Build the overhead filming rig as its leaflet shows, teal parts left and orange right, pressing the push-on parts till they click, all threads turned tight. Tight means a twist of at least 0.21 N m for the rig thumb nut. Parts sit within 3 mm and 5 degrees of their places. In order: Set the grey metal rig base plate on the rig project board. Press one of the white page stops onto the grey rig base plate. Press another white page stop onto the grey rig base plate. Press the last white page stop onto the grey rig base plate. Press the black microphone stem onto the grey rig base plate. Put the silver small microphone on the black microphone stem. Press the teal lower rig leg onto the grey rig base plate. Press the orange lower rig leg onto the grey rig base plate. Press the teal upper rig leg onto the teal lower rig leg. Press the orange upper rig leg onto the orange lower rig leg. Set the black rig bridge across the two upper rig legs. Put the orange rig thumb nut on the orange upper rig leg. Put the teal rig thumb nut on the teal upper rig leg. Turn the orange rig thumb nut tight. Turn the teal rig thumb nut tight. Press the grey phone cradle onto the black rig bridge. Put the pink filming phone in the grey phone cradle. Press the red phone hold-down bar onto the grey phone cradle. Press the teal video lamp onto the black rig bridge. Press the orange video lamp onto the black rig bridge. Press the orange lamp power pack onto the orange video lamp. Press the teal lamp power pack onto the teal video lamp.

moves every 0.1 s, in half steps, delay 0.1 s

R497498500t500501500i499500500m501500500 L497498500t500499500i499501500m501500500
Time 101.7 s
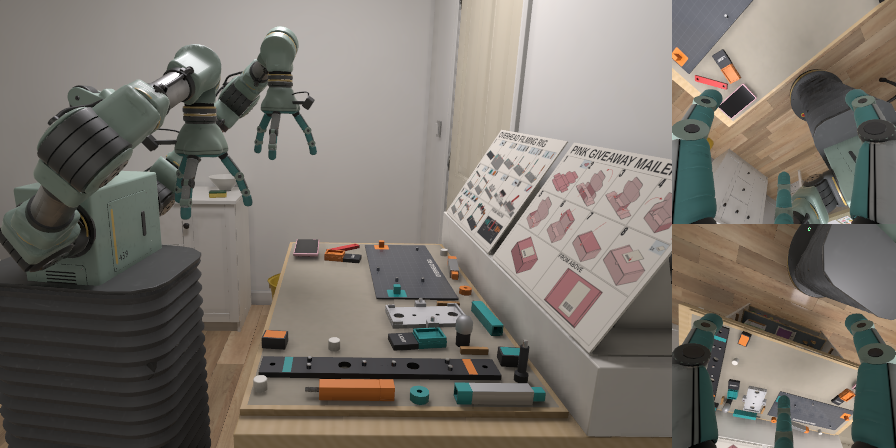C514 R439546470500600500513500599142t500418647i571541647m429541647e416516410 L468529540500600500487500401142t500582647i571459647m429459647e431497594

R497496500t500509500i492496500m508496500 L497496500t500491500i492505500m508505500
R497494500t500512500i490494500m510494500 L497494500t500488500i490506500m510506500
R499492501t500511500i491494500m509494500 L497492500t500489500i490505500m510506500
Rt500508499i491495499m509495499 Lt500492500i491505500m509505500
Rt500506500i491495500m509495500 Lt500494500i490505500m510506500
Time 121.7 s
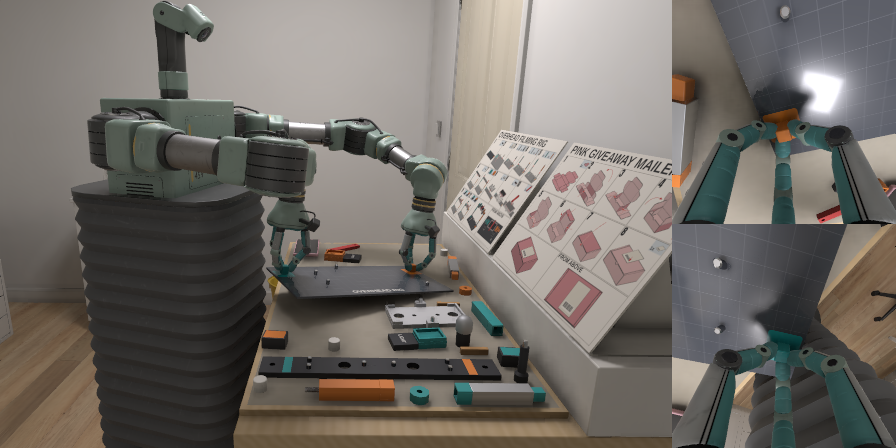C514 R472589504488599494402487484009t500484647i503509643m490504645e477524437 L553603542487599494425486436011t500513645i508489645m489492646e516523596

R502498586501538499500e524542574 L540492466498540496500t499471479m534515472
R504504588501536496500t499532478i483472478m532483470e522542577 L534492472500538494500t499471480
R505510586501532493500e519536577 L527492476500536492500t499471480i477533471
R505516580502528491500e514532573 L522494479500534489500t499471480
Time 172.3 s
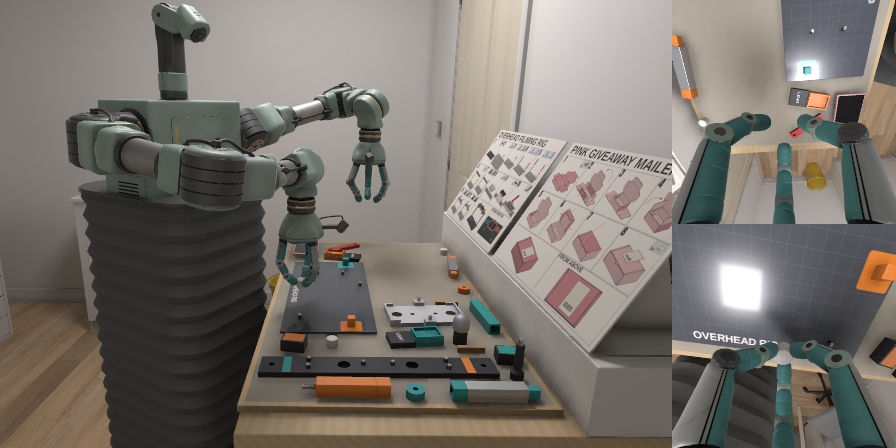C514 R484593494500600500461500408016t500484646i513508646m486508646e454527428 L523562567499600500411500455036t500526646i522487646m477487646e505499635

R517498649501566499500e565542633
R519498648500566500500e555540635
R517498644500564500500
R514504627501556499500
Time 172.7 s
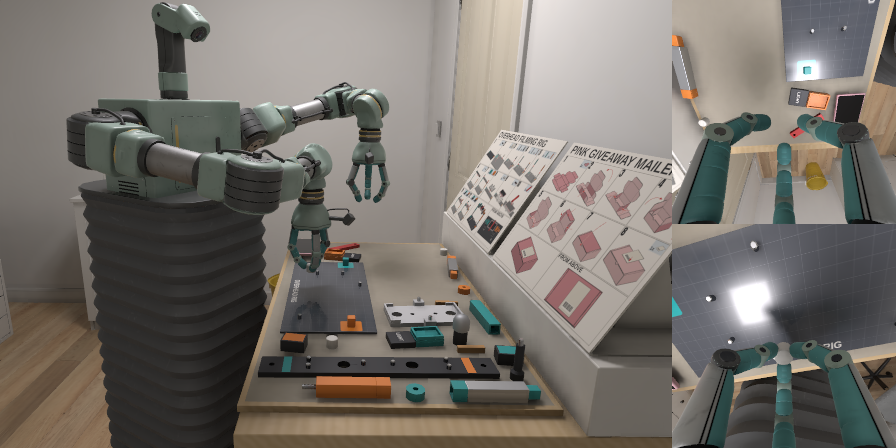C514 R488593518500600500430500429016t500484646i513508646m486508646e465533449 L523562567500600500411500455036t500526646i522487646m477487646e505499635

R511512603501544499500i486490491m514491492
R506518568501530499500
R501518537
R499512516501508499500
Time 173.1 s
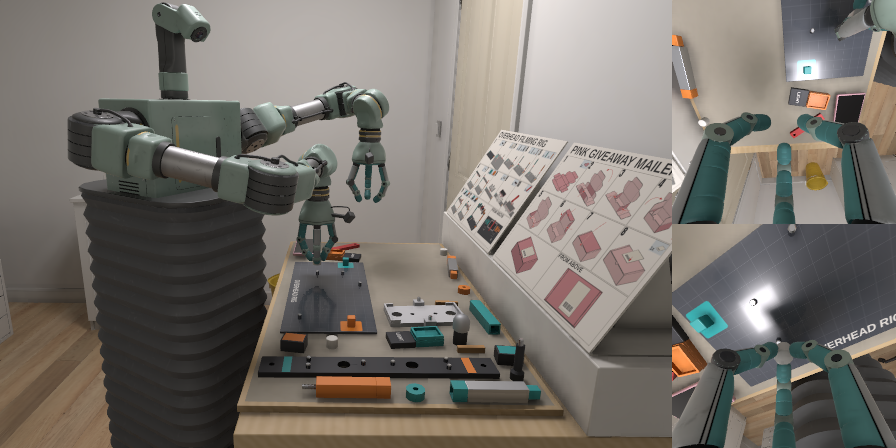C514 R490595535500600500415500448016t500484646i513508646m486508646e470538467 L523562567500600500411500455036t500526646i522487646m477487646e506499635

R499504504
hold
R497498500499500499500
hold
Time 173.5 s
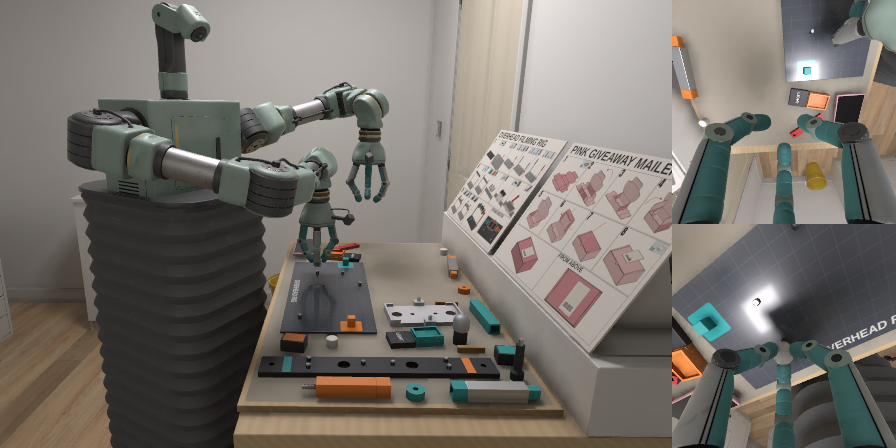C514 R490596536500600500414500450016t500484646i513508646m486508646e470539469 L523562567499600500411500455036t500526646i522487646m477487646e506499635

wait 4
R497496497
hold
R497496497
hold
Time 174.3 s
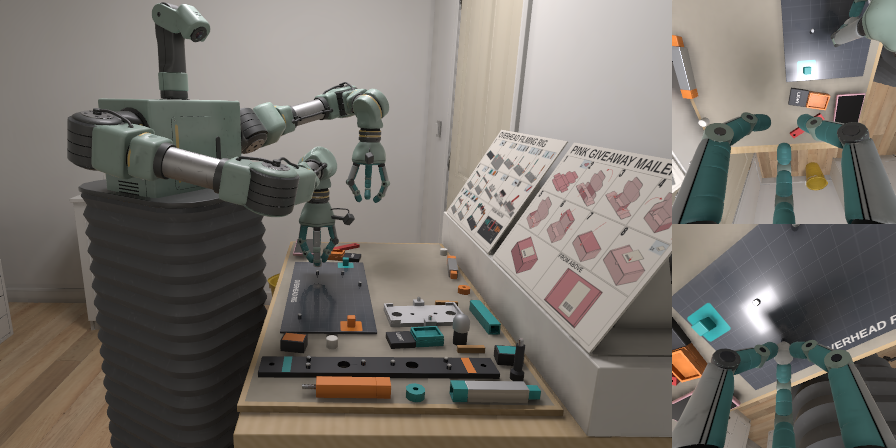C514 R490596536500600499414500449016t500484646i513508646m486508646e470539469 L523562567499600500411500455036t500526646i522487646m477487646e506499635

hold
R497504497501500501500
R499508499503500503500
R499512499
R497512500
R496514499
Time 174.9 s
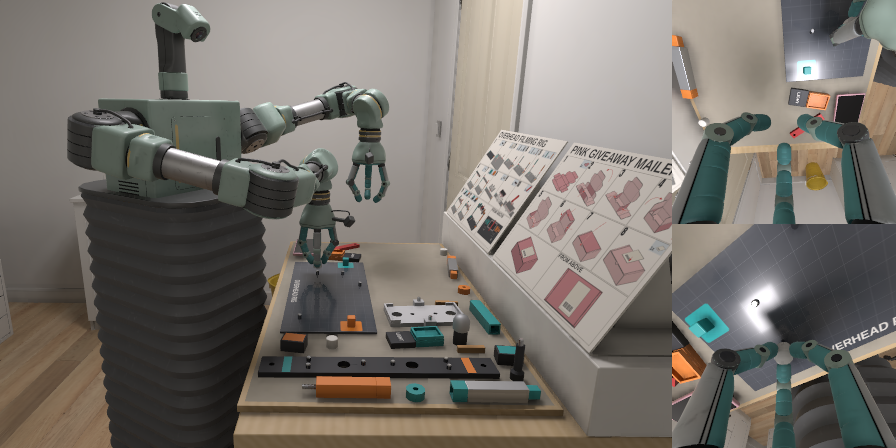C514 R490598536499600500414500449016t500484646i513508646m486508646e470540468 L523562567499600500411500455036t500526646i522487646m477487646e506499635

R496514499
R496514499
R497512500
hold
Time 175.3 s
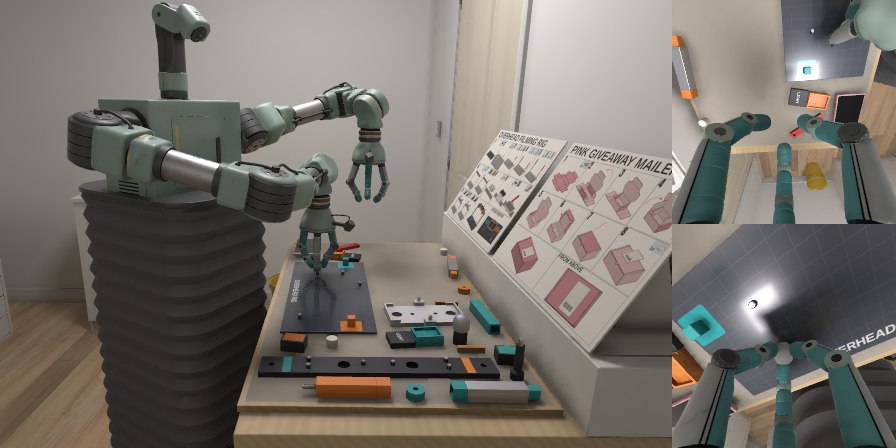C514 R490600536499600501414500449016t500484646i513508646m486508646e469542468 L523562567499600500411500455036t500526646i522487646m477487646e506499635

R499502499
hold
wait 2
R497504500t500520489i477485483m523486484
R497512500t500529480i466479470m534480471
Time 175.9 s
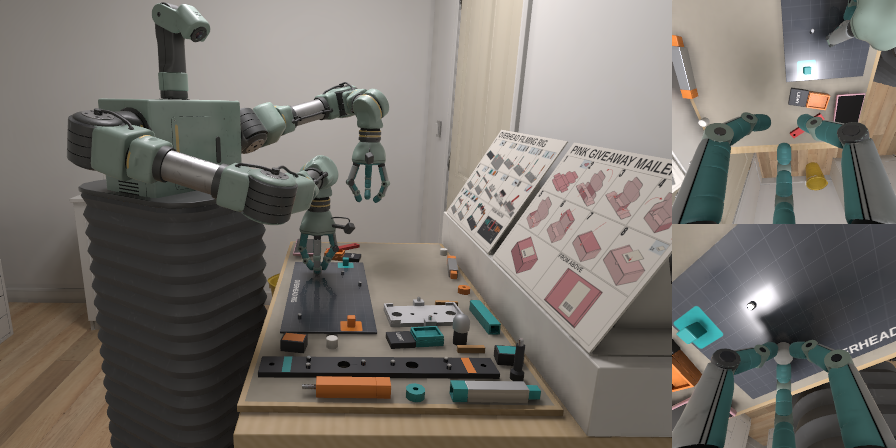C514 R490601536499600501414500449016t500484646i513508646m486508646e469543468 L523562567499600500411500455036t500526646i522487646m477487646e506499635

R497516500t500530479i465479468m535479469
R496518499
R496524499
R496530499
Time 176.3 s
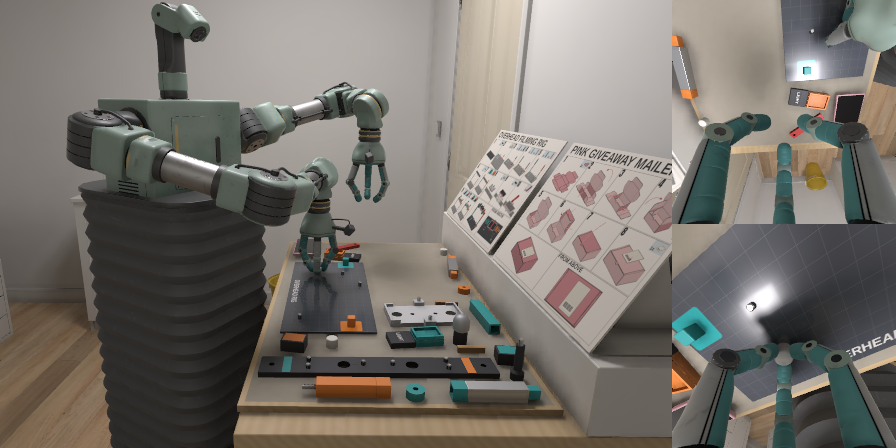C514 R490603536499600501414500449014t500485645i512508645m487508645e469543468 L523562567500600500411500455036t500526646i522487646m477487646e506499635

R496536499499500501500t500528481m535479468
R497538497
R497538497
hold
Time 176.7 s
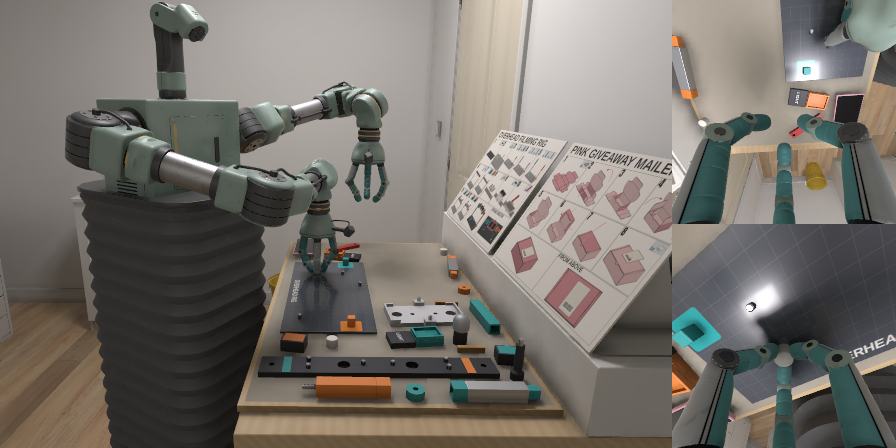C514 R490603536500600501414500449014t500485644i513508644m487508645e469544469 L523562567500600500411500455036t500526646i522487646m477487646e506499635

R496524499
R494510497t500527483i465481471m535479471
R494500497
R494492497
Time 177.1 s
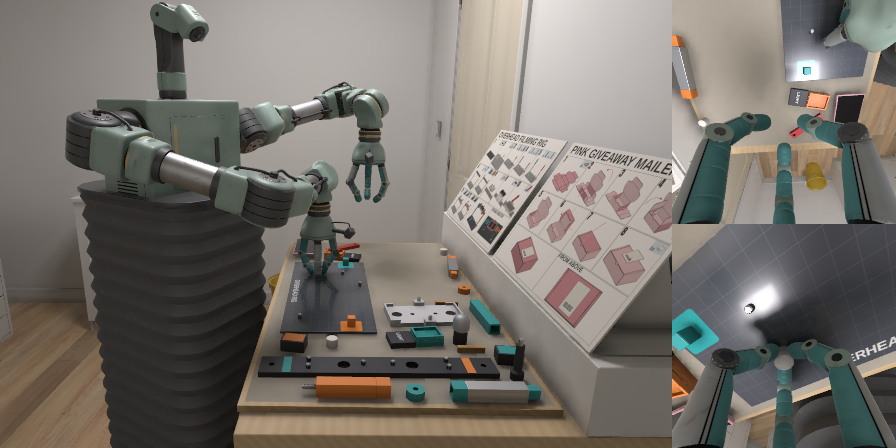C514 R491605536499600501414500449013t500486644i513506644m487508644e469544469 L523562567499600500411500455036t500526646i522487646m477487646e506499635

R494492497
R494492497
hold
hold
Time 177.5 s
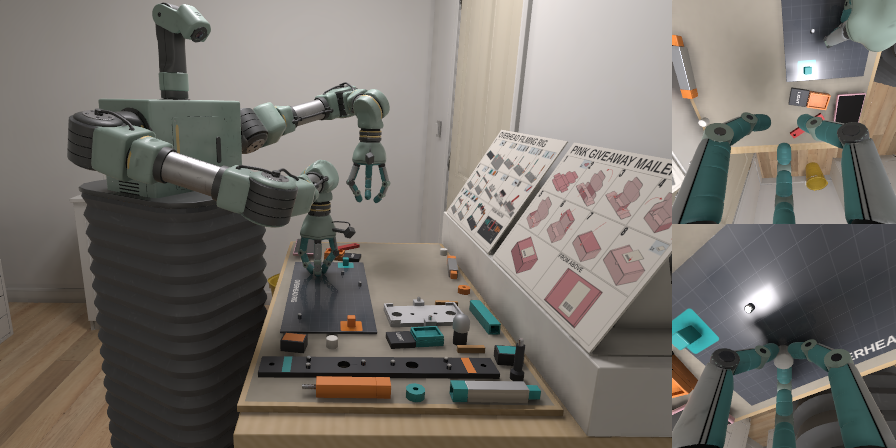C514 R491604536499600500414499449014t500485644i513506645m487508645e469544469 L523562567499600500411500455036t500526646i522487646m477487646e506499635

R496496499
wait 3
Rt500518490i477487484m524486484
R496494499t500503499i495498498m505497498
Rt500499500i501500500m499500500
R497494497t500498500i502501500m498501500
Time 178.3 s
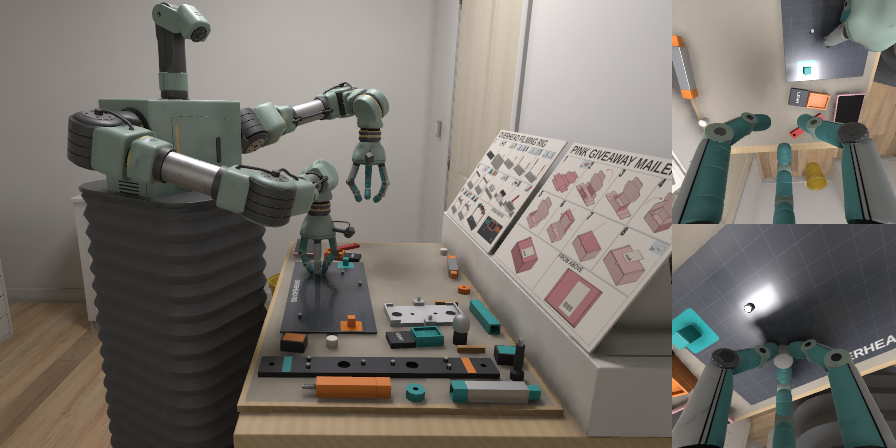C514 R490604536499600500414499449015t500484645i513506645m486508645e469544469 L523562567500600500411500455036t500526646i522487646m477487646e506499635

R499496499t500498499i502501499m498502499
R499496499t500498499i502502499m498502499
R499488499
R497480497500502500500i501501500m499501500
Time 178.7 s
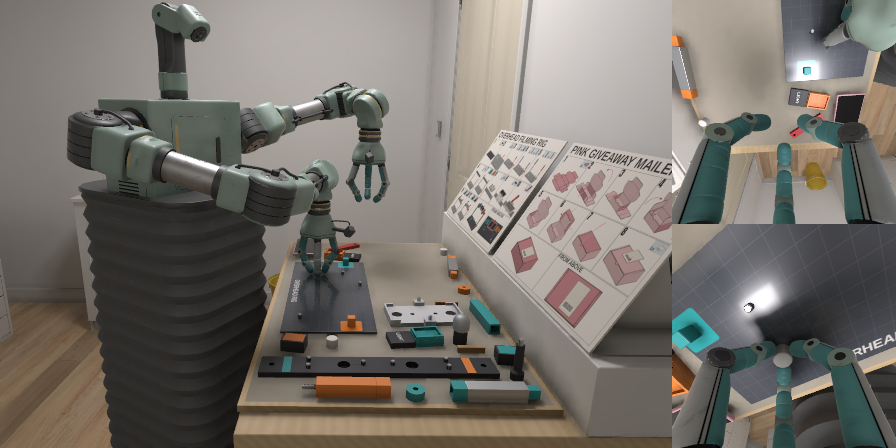C514 R490604536499600500414499449022t500481645i516508645m483510645e469543469 L523562567499600500411500455036t500526646i522487646m477487646e506499635

R498464485500506500500t500499501i503502501m498501501
R500454465500516500500t500497501i503503501m497501501
R506454429500530500500t500497501i503503501m497501501
R510464398500544500500t500497501i502502501
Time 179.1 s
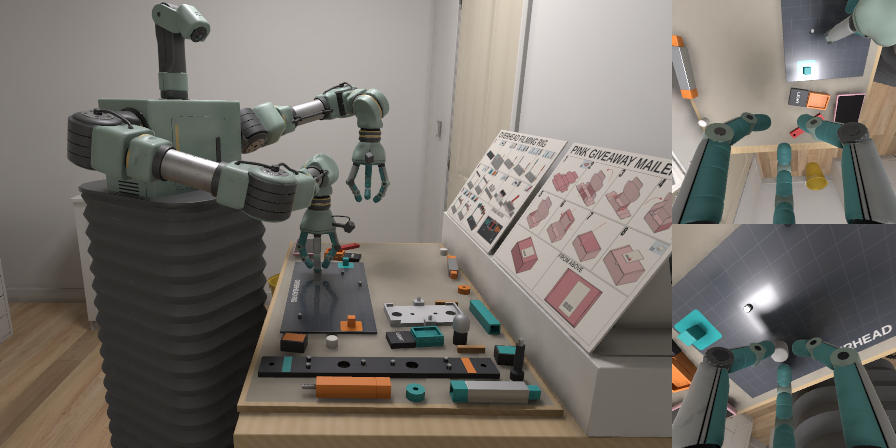C514 R491599534499600500412499452026t500479645i518510645m481511646e469541466 L523562567499600500411500455036t500526646i522487646m477487646e506499635

R513476368500554500500i502501501
R515484354500562500500
R516488346499564499500e447508383
R516490344499566499500
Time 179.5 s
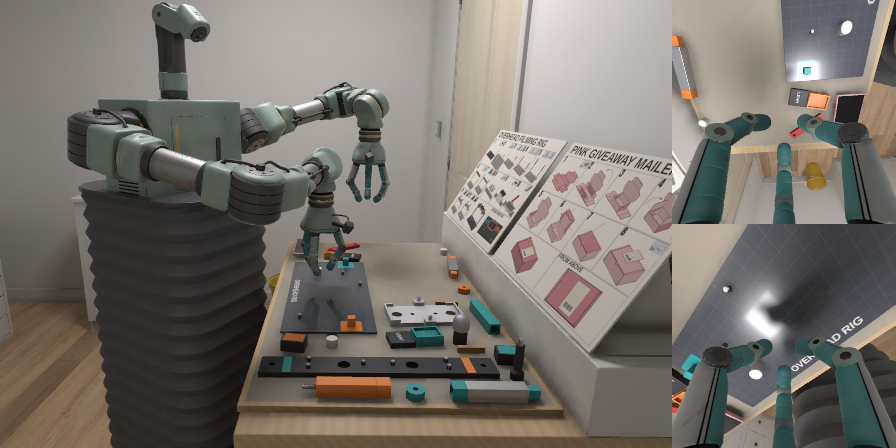C514 R493595515499600501402499478031t500476646i521512646m480512646e465539450 L523562567499600500411500455036t500526646i522487646m477487646e506499635

R516492344497566500500
R515490342499566501500
R516490344500566500500
R516490344499566499500
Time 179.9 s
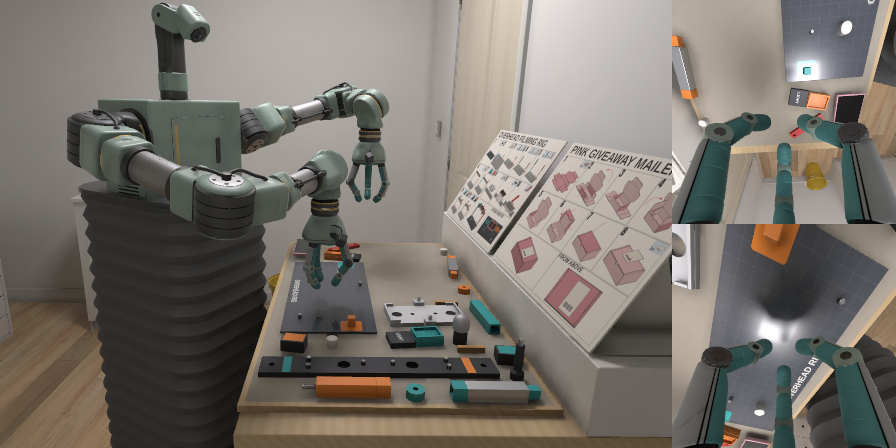C514 R496593489499600501401499516031t500476646i521512646m480512646e455540432 L523562567499600500411500455036t500526646i522487646m477487646e505499635

R516492344499566499500
R516492346499566499500
R513500362499558499500
R510508386499548499500e463508469
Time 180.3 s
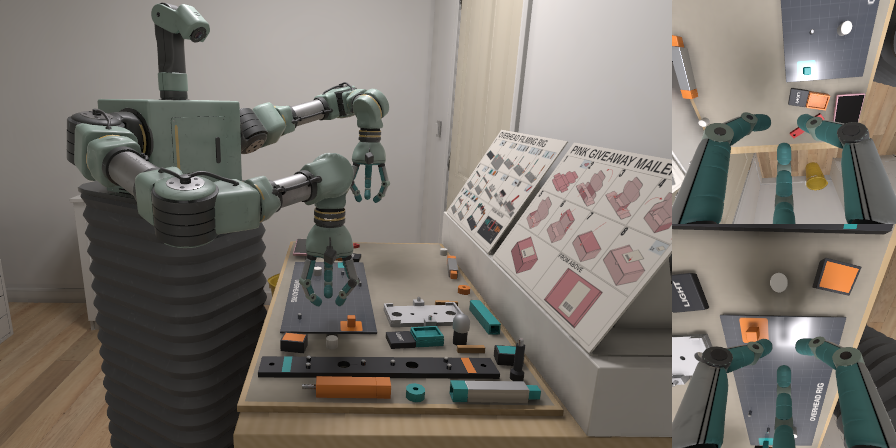C514 R499592463500600501414499551031t500476646i521512646m480512646e444539420 L523562567499600500411500455036t500526646i522487646m477487646e505499635

R504514422500534500500e477516484
R502516453500520500500i500501500
hold
hold
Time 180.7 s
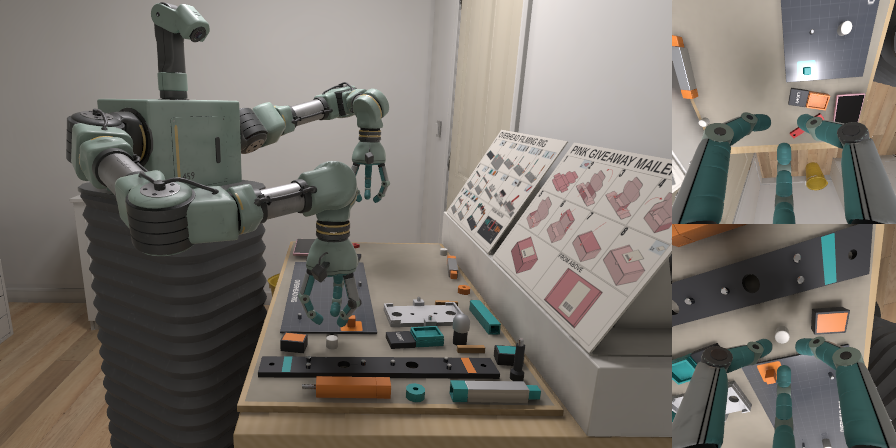C514 R501594448500600501428499569031t500476646i521512646m480512646e438540415 L523562567500600500411500455036t500526646i522487646m477487646e505499635

R497500497
hold
hold
R497504500
R497510500
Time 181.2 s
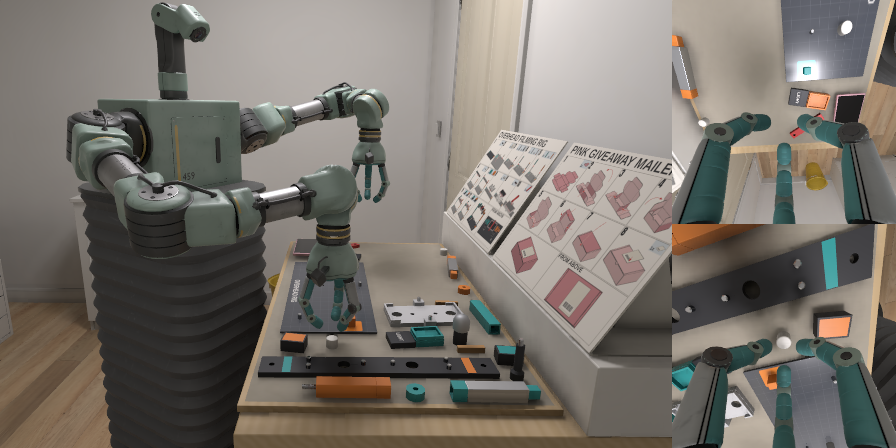C514 R501595447500600501429500570032t500476646i521512646m480512646e438541415 L523562567499600500411500455036t500526646i522487646m477487646e505499635

R497520500499500499500
R497528500
R497534500
R497534500
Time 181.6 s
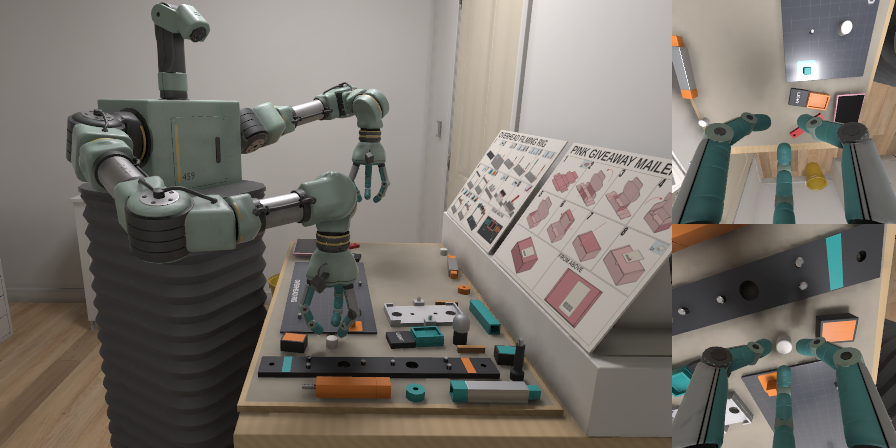C514 R501599447500600500429500570032t500476646i521512646m480512646e438543415 L523562567499600500411500455036t500526646i522487646m477487646e505499635

R497528500
R496520499
R497510500
R499504499
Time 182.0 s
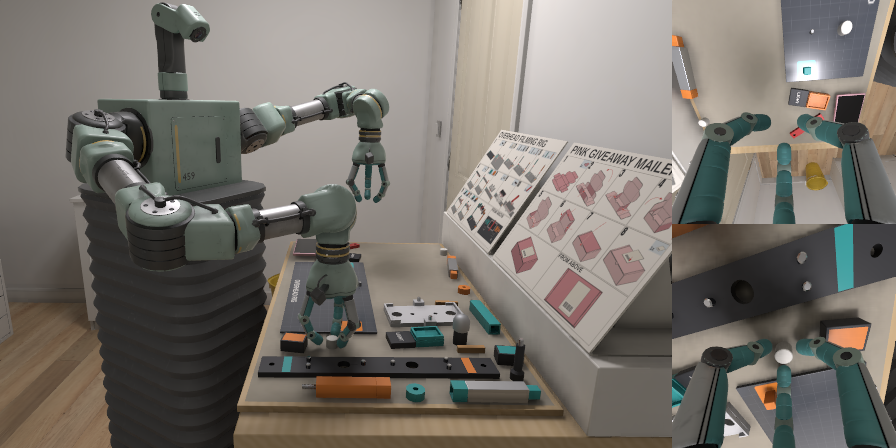C514 R501604447500600500429500570032t500476646i521512646m480512646e437546416 L523562567499600500411500455036t500526646i522487646m477487646e505499635

hold
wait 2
Rt500503500i497498500m503499500
Rt500504500m503498500
Ri496498500m503498500
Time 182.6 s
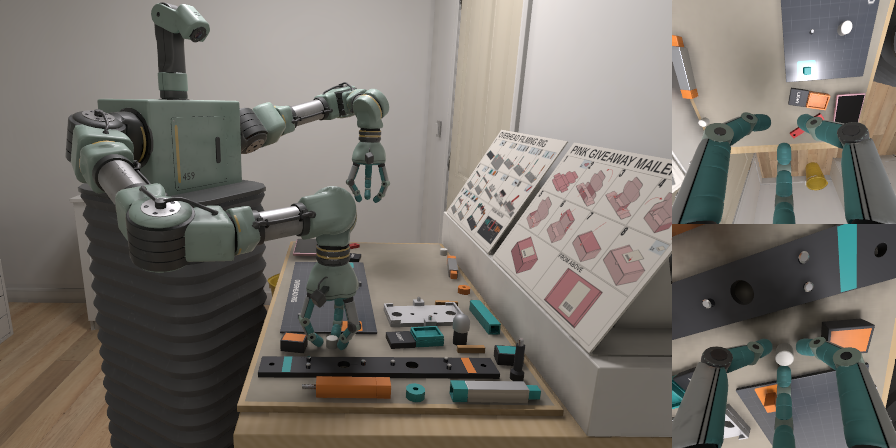C514 R501604447501600500429500570031t500476646i520512646m480512646e437546416 L523562567499600500411500455036t500526646i522487646m477487646e505499635

Rt500504500i496497500m503498500
Rt500504500m503498500
Rt500504500i496497500m504498500
Rt500504500i496498500m504498500
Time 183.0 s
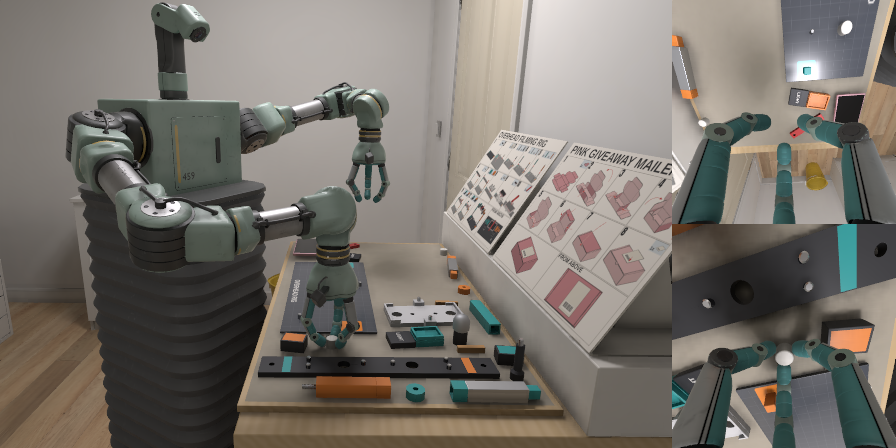C514 R501604447501600500429500570021t500482646i516509646m484509646e437546416 L523562567499600500411500455036t500526646i522487646m477487646e505499635

Rt500501500i499499500m501500500
Rt500505497i493496496m507496496
Rt500509495i487493492m513493492
Rt500512494i484491490m516491490
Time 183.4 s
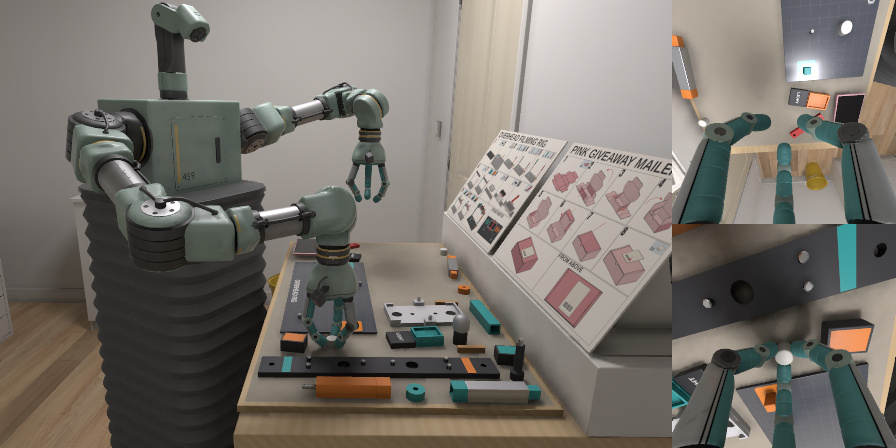C514 R501604447501600500429500570017t500484646i515508646m485509646e437546416 L523562567499600500411500455036t500526646i522487646m477487646e505499635

Rm515491491
Ri485492492
Rm514492492
hold
hold
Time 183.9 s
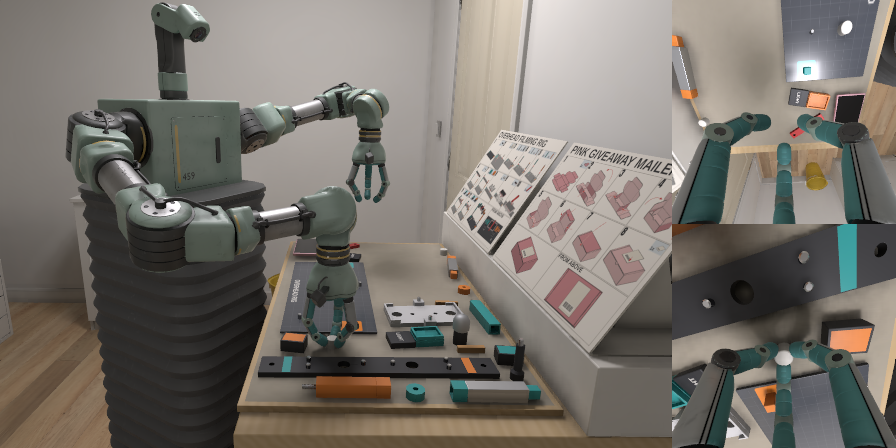C514 R501604447501600500429500570016t500484646i514507646m486508646e437546416 L523562567499600500411500455036t500526646i522487646m477487646e505499635

R497490500
R497480503
R499466516500496500500
R504454534500490500500
R513452566500478500500
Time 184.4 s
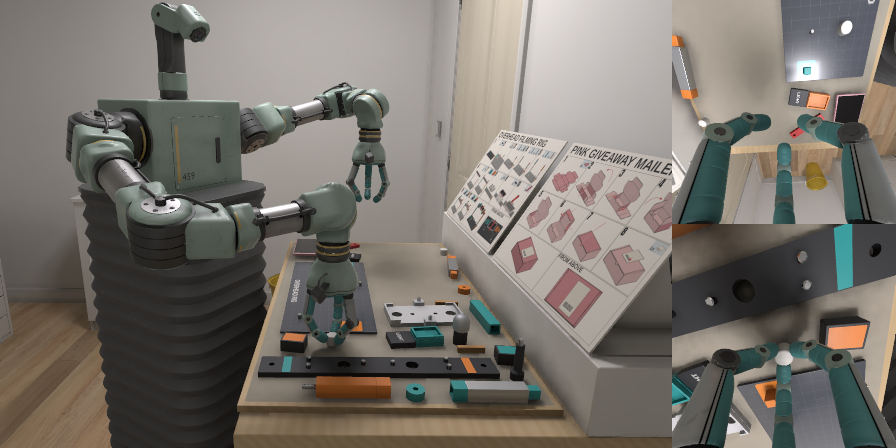C514 R501602448500600500429500570016t500484646i514507646m486508646e438545416 L523562567499600500411500455036t500526646i522487646m477487646e505499635

R519454597500468500500
R523462622500460500500
R527470636499456501500
R528480643500454500500e579488592
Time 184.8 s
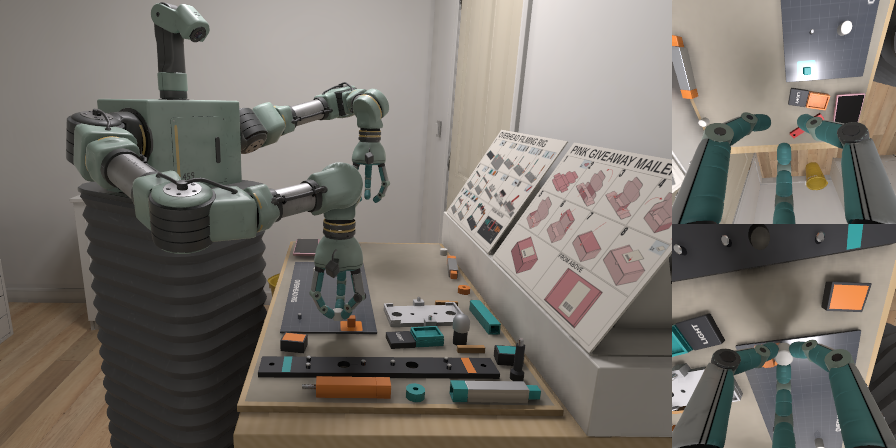C514 R504595461500600500419500558016t500484646i514507646m486508646e446540422 L523562567500600500411500455036t500526646i522487646m477487646e505499635

R529488646500452500500e575496602
R527494648501452501500
R527496648501454499500
R529498646501454499500
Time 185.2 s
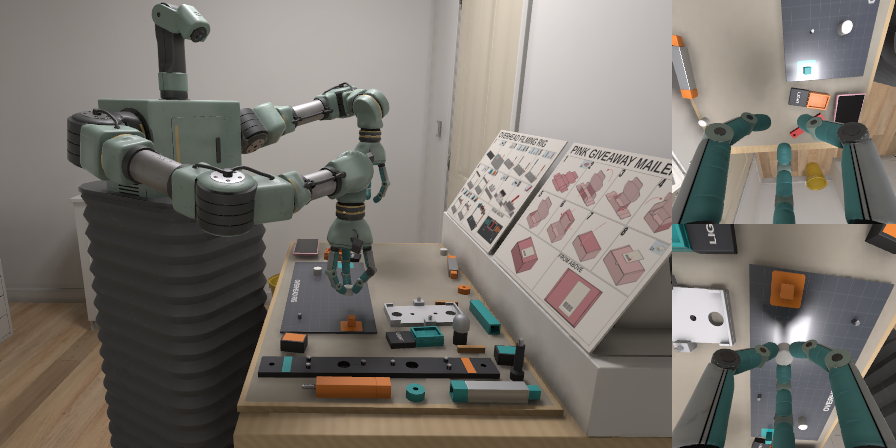C514 R510593485500600500406500535016t500484646i514507646m486508646e458538437 L523562567499600500411500455036t500526646i522487646m477487646e505499635

R527500642501454499500
R523504625500460500500
R518512601501468499500
R511516567501478499500
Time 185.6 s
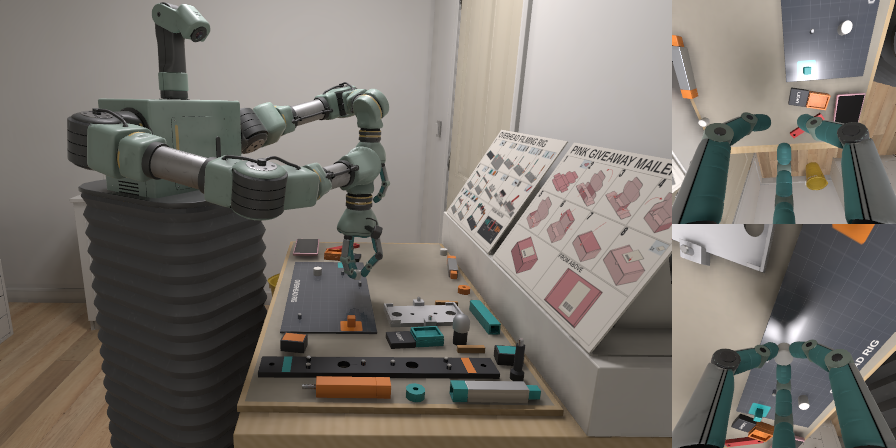C514 R515593508500600500400500509016t500484646i514507646m486508646e467536456 L523562567500600500411500455036t500526646i522487646m477487646e505499635

R504516537
R501510514
hold
hold
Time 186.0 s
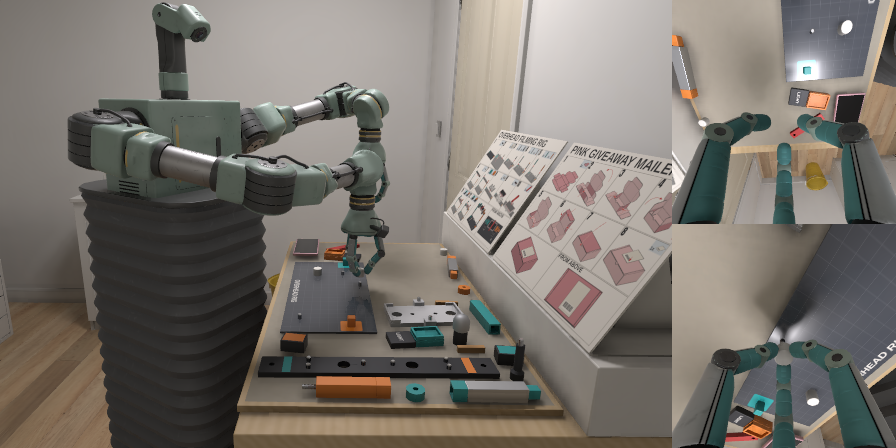C514 R517596517500600500400500500016t500484646i514507646m486508646e469537464 L523562567500600500411500455036t500526646i522487646m477487646e506499635

hold
R497498500
hold
hold
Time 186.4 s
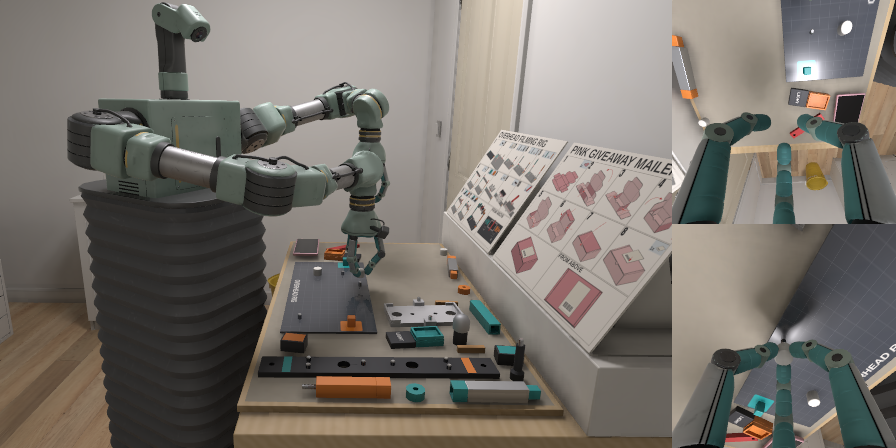C514 R517596518500600500400500500016t500484646i514507646m486508646e469537465 L523562567499600500411500455036t500526646i522487646m477487646e505499635

hold
R496502499
R496508499501500501500
R497512500
R497514500
R497514500
